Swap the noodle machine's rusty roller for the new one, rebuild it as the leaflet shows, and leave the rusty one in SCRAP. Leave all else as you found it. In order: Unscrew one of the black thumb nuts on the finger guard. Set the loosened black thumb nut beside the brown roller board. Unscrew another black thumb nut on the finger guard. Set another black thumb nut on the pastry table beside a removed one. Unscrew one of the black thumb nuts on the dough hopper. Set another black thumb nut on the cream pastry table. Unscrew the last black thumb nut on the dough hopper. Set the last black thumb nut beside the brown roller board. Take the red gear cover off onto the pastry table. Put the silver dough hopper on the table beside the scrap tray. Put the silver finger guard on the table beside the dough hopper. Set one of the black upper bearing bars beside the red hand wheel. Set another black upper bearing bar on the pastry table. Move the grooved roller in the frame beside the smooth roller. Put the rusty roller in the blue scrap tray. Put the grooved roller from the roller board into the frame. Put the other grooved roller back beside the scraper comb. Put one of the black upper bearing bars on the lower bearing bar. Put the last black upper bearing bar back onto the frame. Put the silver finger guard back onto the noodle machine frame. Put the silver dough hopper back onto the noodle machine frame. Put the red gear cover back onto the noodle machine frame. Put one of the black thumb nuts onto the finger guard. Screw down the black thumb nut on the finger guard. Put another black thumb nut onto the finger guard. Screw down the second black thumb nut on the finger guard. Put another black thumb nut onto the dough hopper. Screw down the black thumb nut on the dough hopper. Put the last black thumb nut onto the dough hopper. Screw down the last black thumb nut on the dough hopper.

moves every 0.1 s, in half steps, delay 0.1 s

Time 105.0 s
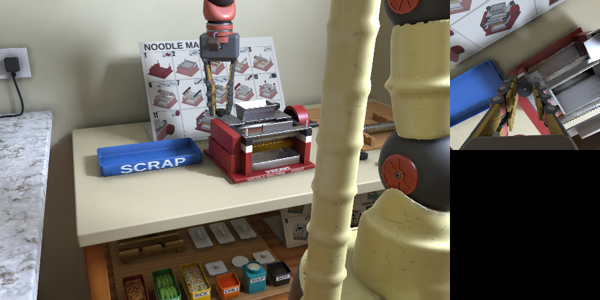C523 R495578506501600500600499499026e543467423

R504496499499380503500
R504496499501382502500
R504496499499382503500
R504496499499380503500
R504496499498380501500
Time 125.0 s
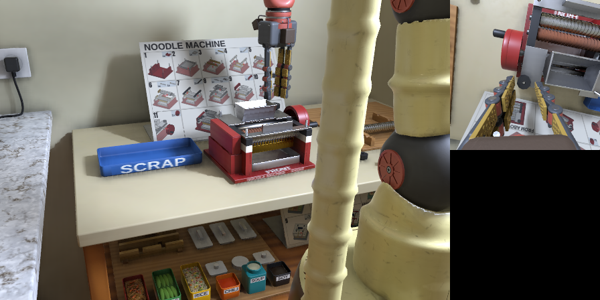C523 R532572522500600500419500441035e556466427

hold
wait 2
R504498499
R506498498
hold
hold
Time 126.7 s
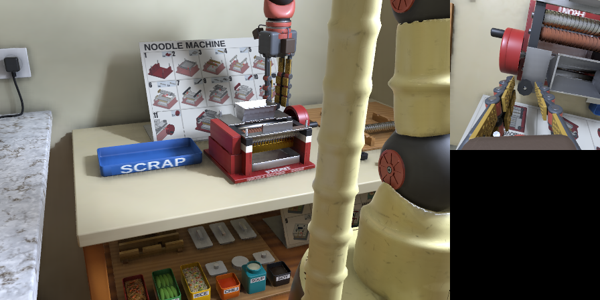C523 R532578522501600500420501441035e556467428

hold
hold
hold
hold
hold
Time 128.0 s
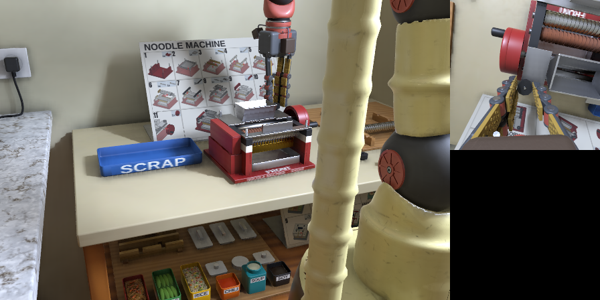C523 R532578522501600500425501434026e556467428

R502498499500378500500
R502498499501376502500
R502498499499376503500
R502498499499378503500
R502498499500378500500
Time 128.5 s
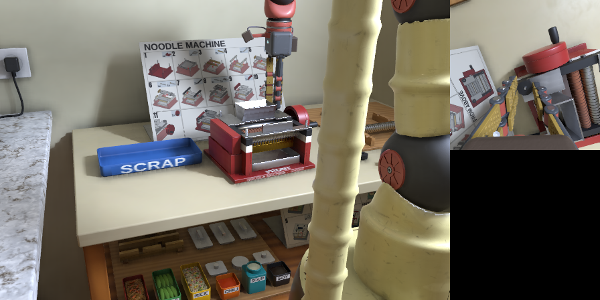C523 R532578522500600501520501402026e556467428

R502498499501378502500
R502498499501378502514
R502498499501378502508
R502498499501384502500
R502498499500424500500
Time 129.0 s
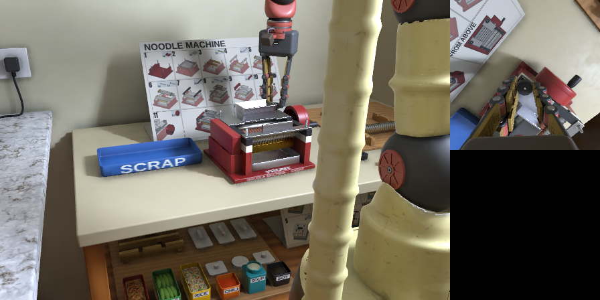C523 R532578522500600500595500468026e556467428

R502498499500476500500
R501496497500542500500
R501494497500590500500
R501496497500616500500
R502496499501622497500
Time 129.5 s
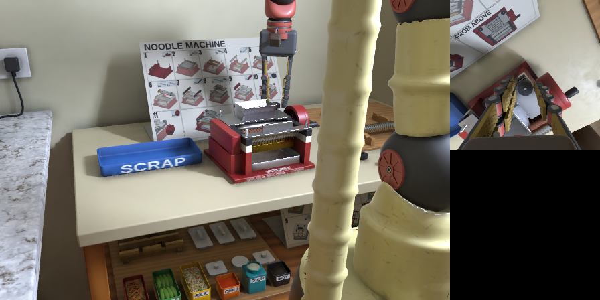C523 R532578522500600500593500463034e556467428

R502498499501622497500
R501496497500622500500
R501498497500622500500
R503496497500622500500
R502498499499622498500
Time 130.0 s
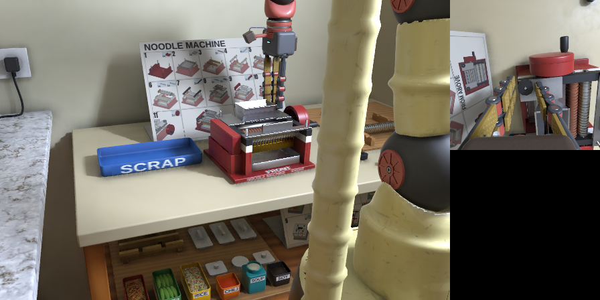C523 R532578522500600500523500403034e556467428

R502496499501622497487
R501498497501620497500
R501496497502614499500
R501496497500574500500
R502496499500524500500
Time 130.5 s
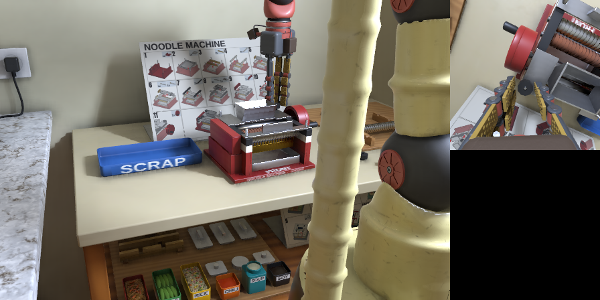C523 R532578522501600500428501430031e556467428

R502496499500458500500
R502496499501410502500
R502496499501382502500
R503496501501378502500
R503496501501378502500
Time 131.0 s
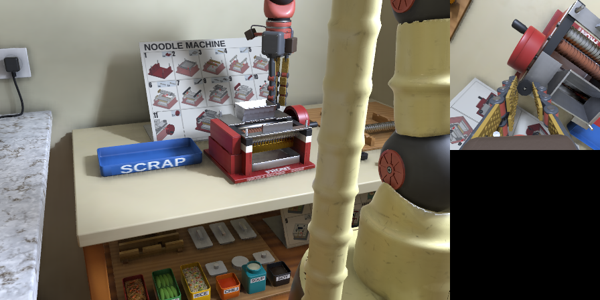C523 R532578522501600500468501405026e556467428

R503496501499378503500
R503496501499378503500
R502496499501378502500
R502496499501378502500
R502496499501378502514
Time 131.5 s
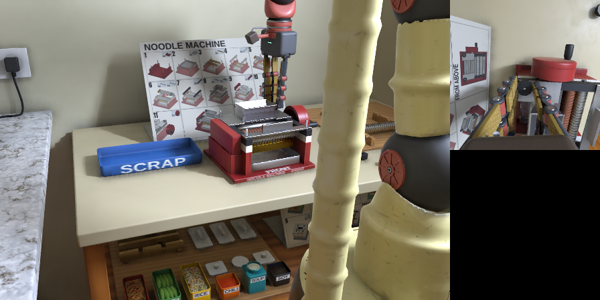C523 R532578522500600500558500419026e556467428

R502496499501378502508
R502496499501386502500
R502496499501426502500
R502498499501476502500
R501498497500540500500
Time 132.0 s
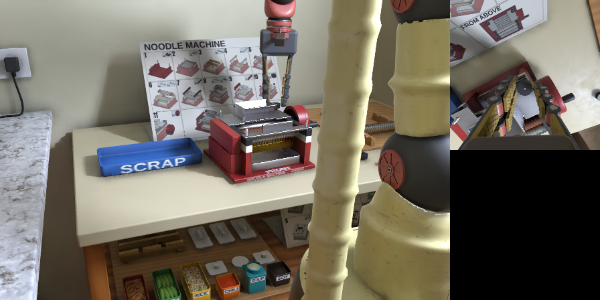C523 R532578522500600500600500499035e556467428

R501498497500590500500
R501496497500618500500
R501496497500622500500
R501496497499622498500
R502498499499622498500
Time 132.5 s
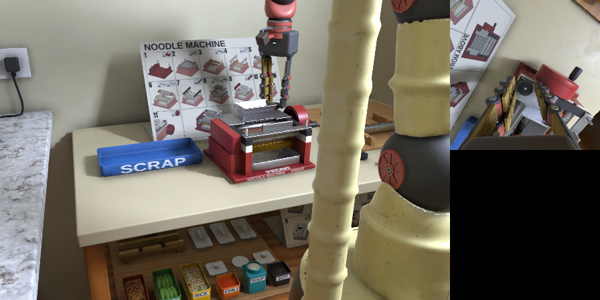C523 R532578522499600500576501436034e556467428

R502498499499622498500
R502496499502622499500
R501496497502622499500
R503496497500622500487
R503498497500620500500
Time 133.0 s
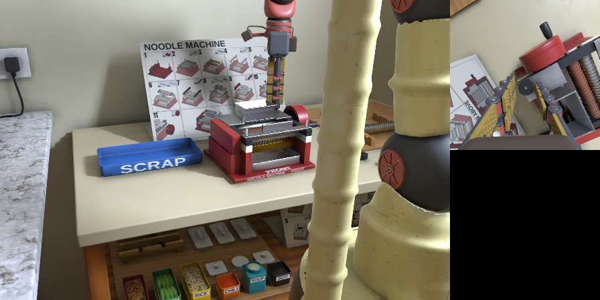C523 R532578522500600501482501402034e556467428

R502498499499614498500
R501498497499574498500
R501496497500532500500
hold
hold
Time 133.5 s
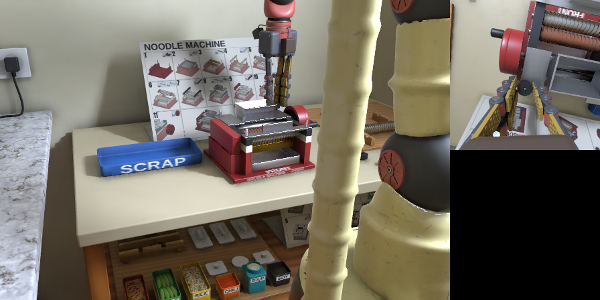C523 R532578522500600500419500441026e556467428

hold
hold
R503496501500452500500
R503496501500406500500
R503496501501380502500
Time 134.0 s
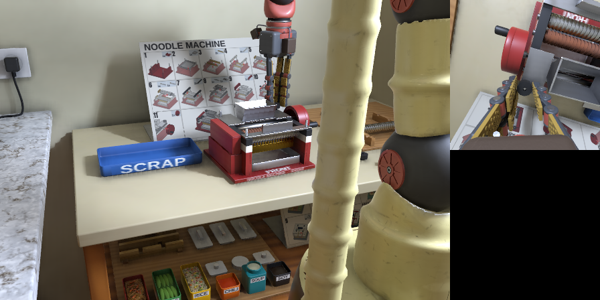C523 R532578522500600500432500427026e556467428

R503496501501378502500
R503496501501376502500
R503496501501376502500
R503496501501376502500
R502496499499376503500
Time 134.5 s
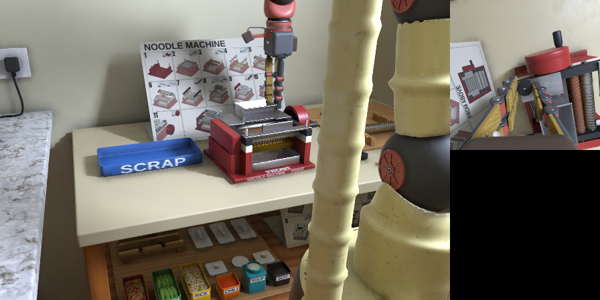C523 R532578522501600500529500404026e556467428

R500496500501376502500
R500496500501376502514
R500496500501376502508
R500496500499384503500
R502496499499424503500
